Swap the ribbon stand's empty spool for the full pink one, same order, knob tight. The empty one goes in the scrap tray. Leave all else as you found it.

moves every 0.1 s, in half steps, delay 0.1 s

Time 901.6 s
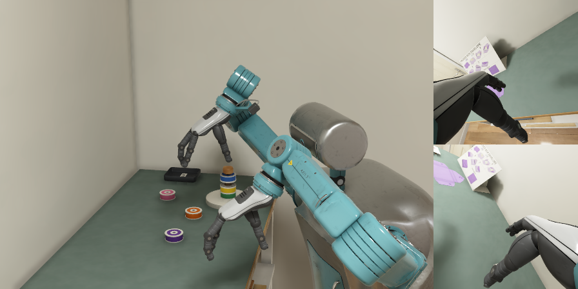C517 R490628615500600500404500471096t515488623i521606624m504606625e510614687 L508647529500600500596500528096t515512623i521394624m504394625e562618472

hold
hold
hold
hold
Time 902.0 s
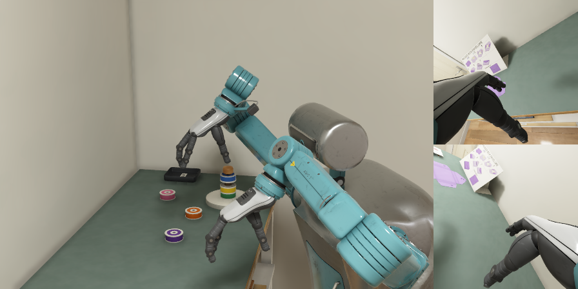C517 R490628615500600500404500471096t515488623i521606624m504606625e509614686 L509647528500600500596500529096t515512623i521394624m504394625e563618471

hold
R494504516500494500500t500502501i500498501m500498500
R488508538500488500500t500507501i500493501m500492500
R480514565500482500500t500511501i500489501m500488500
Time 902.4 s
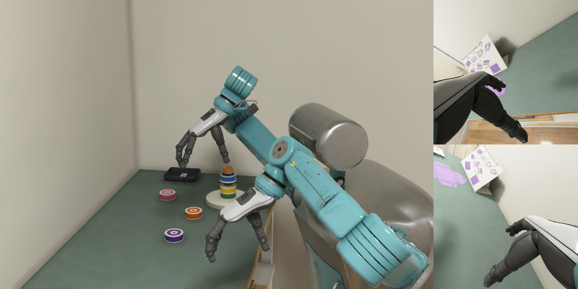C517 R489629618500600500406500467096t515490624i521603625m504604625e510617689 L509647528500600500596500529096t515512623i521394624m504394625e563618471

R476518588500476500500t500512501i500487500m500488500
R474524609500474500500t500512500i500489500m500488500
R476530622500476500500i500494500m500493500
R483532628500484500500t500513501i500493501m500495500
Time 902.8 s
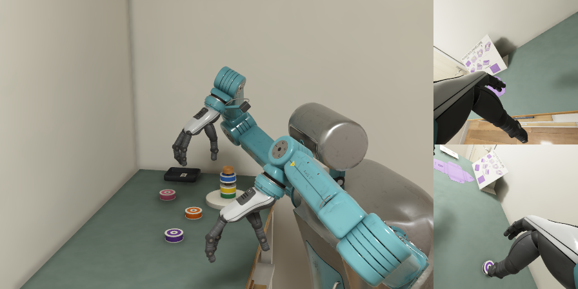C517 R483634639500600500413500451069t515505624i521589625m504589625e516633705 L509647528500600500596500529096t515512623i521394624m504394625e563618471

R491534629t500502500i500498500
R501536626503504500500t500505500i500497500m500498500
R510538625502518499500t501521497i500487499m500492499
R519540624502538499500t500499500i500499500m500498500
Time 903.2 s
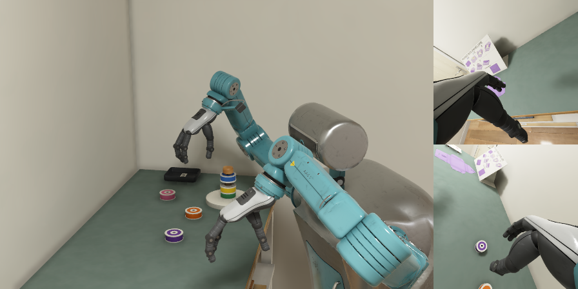C517 R483641666500600499412500453056t515514625i521583626m504586625e530648715 L509647528500600500596500529096t515512623i521394624m504394625e563618471

R528540620502556499500t500496500m500499500
R536540609502576499500i500506500e571546521 Le500500500
R539536597500590500500e576530514
R539530583502598499500e584502511
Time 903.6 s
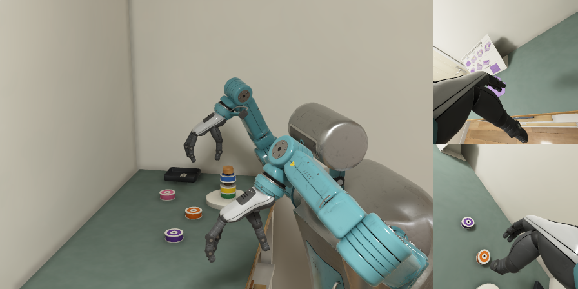C517 R490650689500600499400500502059t515510625i521584626m504585625e545658720 L509647528500600500596500529096t515512623i521394624m504394625e563618471

R536526568502598499500e586474508
R531522554502598499500e579448501
R527518545503598500500e570430495
R526514540503598500500e558410486
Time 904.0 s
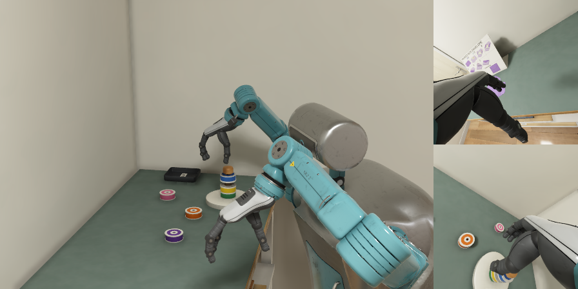C517 R497654702500600500426500567060t515510625i521584626m504585625e562649720 L509647528500600500596500529096t515512623i521394624m504394625e563618471

R524514534500598500500e548392474
R519514531500598500500e535376460
R518512529500598500500e520362445
R516510526500598500500e497362431
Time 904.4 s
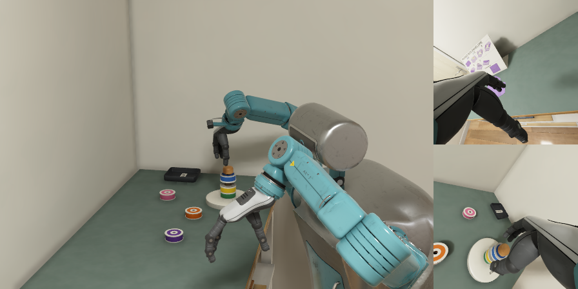C517 R501657709500600500487500599060t515510625i521584626m504585625e570624712 L509647528500600500596500529096t515512623i521394624m504394625e563618471

R513508522500600500500e470396443
R512508521500600500500e452424453
R511506522500598500500e447442459
R508504519500598500500
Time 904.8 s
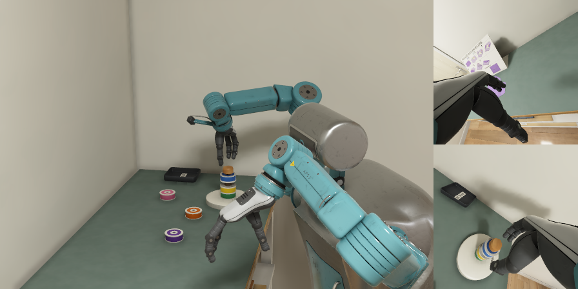C517 R504658713500600499556501583060t515510625i521584626m504585625e561606701 L509647528500600500596500529096t515512623i521394624m504394625e563618471

R507504517500598500500e442476477
R506504515502598499500e444472469
R505502514502596499500e447480474
R503500510502592499500e452488480
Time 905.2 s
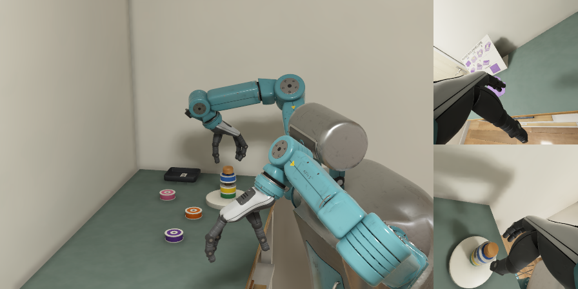C517 R505659716500600500596500526060t515510625i521584626m504585625e550601696 L509647528500600500596500529096t515512623i521394624m504394625e563618471

R501502512500584500500e457490481
R500500510501566502500e467492484
R499500506501548502500e474492484
R500500503500526500500
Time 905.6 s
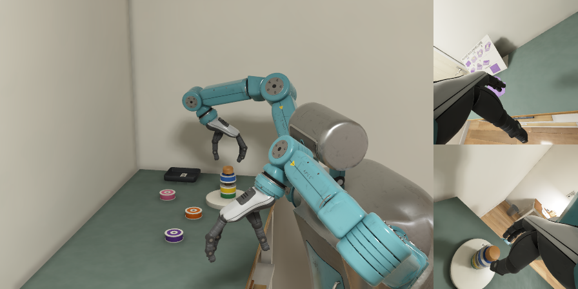C517 R505659718500600500597500477060t515510625i521584626m504585625e542599692 L509647528500600500596500529096t515512623i521394624m504394625e563618471

R500500500500510500500
R502500499500502500500e497498495
Re497498495
R500500500
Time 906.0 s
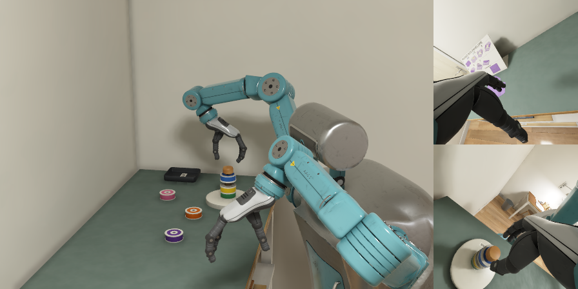C517 R505659718500600500596500472060t515510625i521584626m504585625e541599691 L509647528500600500596500529096t515512623i521394624m504394625e563619471

hold
hold
R500506500t500506500i500495500m500495500
R499514498
R500524500i500495500m500495500e493500497
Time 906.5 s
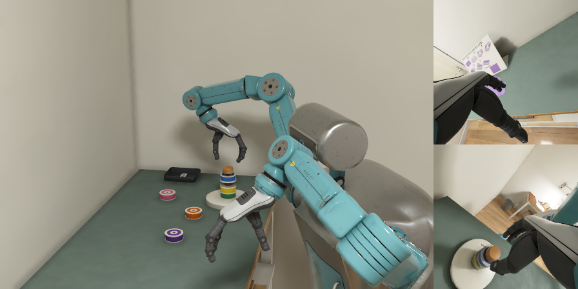C517 R505660718500600500596500472055t515512625i521582626m504583625e541599692 L509647528500600500596500529096t515512623i521394624m504394625e563619471

R502530499t500504500i500495500m500495500e490500497
R500532500t500504500i500495500m500495500e492500499
R500530500i500495500m500495500e491502501
R500526500t500504500i500495500m500495500e494502502
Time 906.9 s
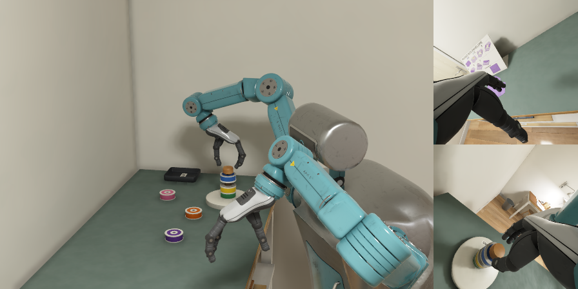C517 R505666718500600500596500472044t515517625i521576626m504576625e539599691 L509647528500600500596500529096t515512623i521394624m504394625e563618471

R500518500t500504500i500494500m500495500e496502501
R500510500t500504500i500494500m500495500
Rt500505500i500494500m500495500
R500502500t500505500i500494500m500495500
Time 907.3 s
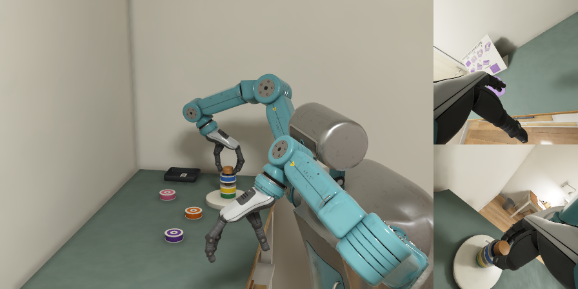C517 R505669718500600500596500472033t516521625i521569626m504570625e539599691 L509647528500600500596500529096t515512623i521394624m504394625e563618471

Rt500505500i500499500m500495500
Rt500500499m500495500
Rt500507498i500494498m500499499
Rt501517496i499487497m500496498
Rt501521495i499485496m500495498
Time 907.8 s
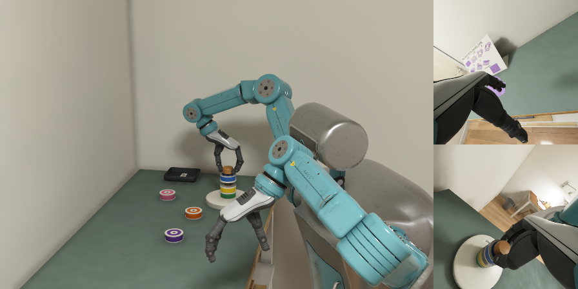C517 R505669718500600500596500472027t516524624i521567626m504567625e539599691 L509647528500600500596500529096t515512623i521394624m504394625e563618471

hold
R499500498500496500500m500494498
R499500498500490500500t501520495i500486496
R499500498500474500500t501521494i499485495
R500500500500450500500t501524493i499483495m501493498
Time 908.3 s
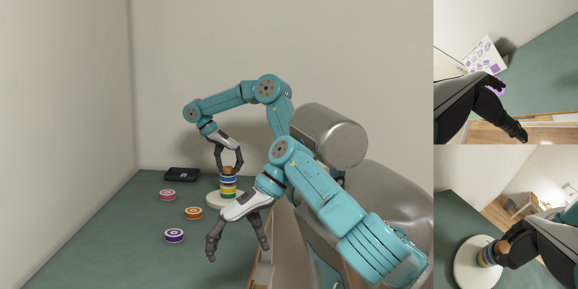C517 R505669718500600500597500477027t516525624i521567626m504566625e539599691 L509647528500600500596500529096t515512623i521394624m504394625e563618471

R500500500500424500500t501526492i499481494m501492497
R500500500500398500500e555500515
R499500498500384500500e581520541
R497500500500378500500e594540556
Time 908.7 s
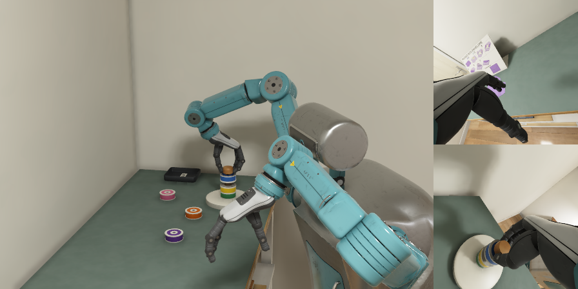C517 R505669718500600500593500536026t516525624i522566626m504566625e550599694 L509647528500600500596500529096t515512623i521394624m504394625e563618471

R497500500500378500500
R497500500500378500500
R499500498500380500500
R499500498500380500500
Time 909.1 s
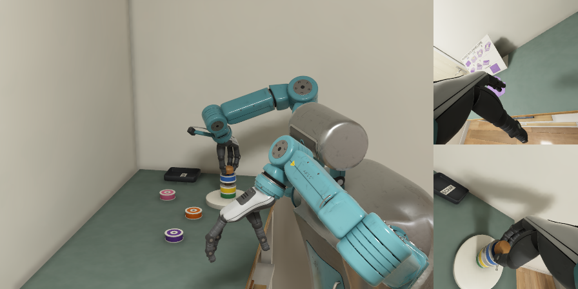C517 R505669718500600500532500595026t515525624i522566626m504567625e571606700 L509647528500600500596500529096t515512623i521394624m504394625e563618471

R499500498500380500500
R499500498499380498500e609598519
R499500498500382500500e589618522
R500500500500388500500
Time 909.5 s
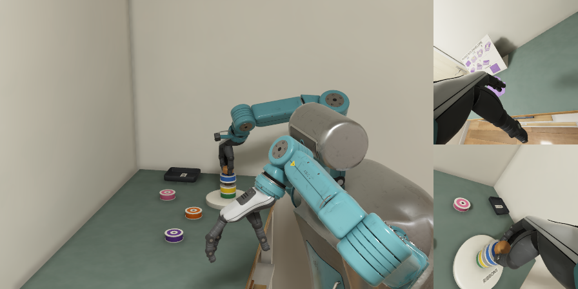C517 R505669718500600499449501586026t515525624i522566626m504567625e593625704 L509647528500600500596500529096t515512623i521394624m504394625e563619471

R500500500500392500500e531624530
R500500500502392499500e491646546
R500500500500388500500e458640547
R500500500502384499500e437592540
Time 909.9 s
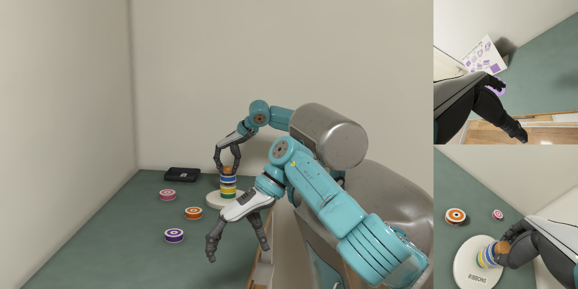C517 R505669718500600500403500525026t515525625i522565626m504566625e593652711 L509647528500600500596500529096t515512623i521394624m504394625e563619471

R499500498502380499500
R500500500502378499500
R500500500499378498500
R500500500499376498500e420462522
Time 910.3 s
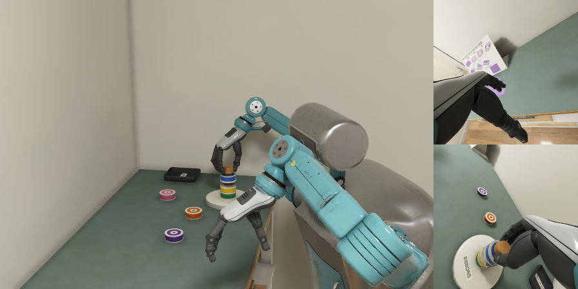C517 R505669718500600500418500443026t516525625i522565626m504566625e578658718 L509647528500600500596500529096t515512623i521394624m504394625e563619471

R500500500502380499500e429430514
R500500500502402499500e443428506
R500500500499422498500e451444500
R500500500499434498500e454454498
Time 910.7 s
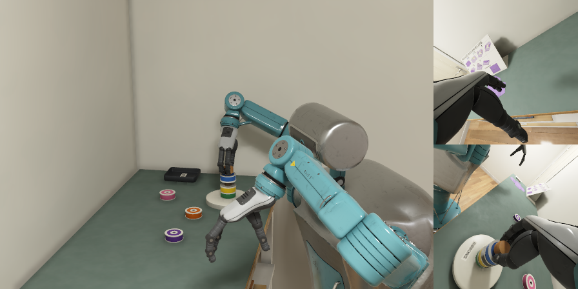C517 R505669718499600500480500402026t516525625i522565626m504566625e566646719 L509647528500600500596500529096t515512623i521394624m504394625e563618471

R499500498502436499500e461444493
R500500500502438499500e464422484
R500500500500438497500e463408475
R499500498500436497500e457408467
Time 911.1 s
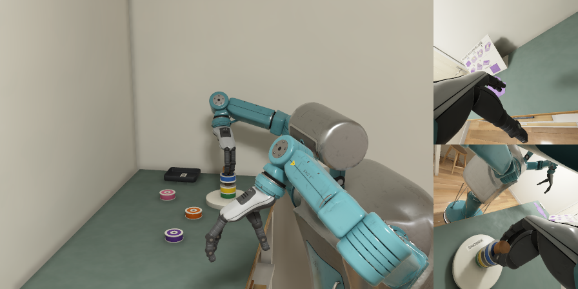C517 R506669718499600500525500403026t516525625i522566626m504566625e558631716 L509647529500600500596500529096t515512623i521394624m504394625e563618471

R499500498500434500500e456416462
R499500498500430500500e453426458
R497500500500432500500e458440461
R499500498500446500500e471462474
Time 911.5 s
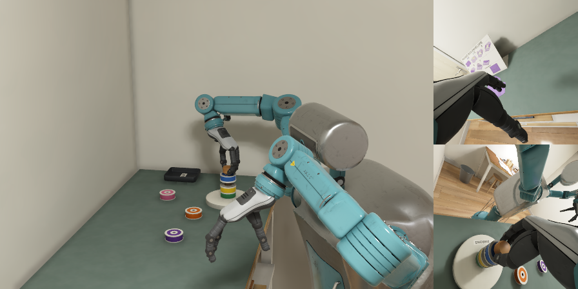C517 R505669718500600500567500425026t516525625i522566626m504566625e549616709 L509647528500600500596500529096t515512623i521394624m504394625e563619471

R499500498500466500500
R499500498
hold
hold
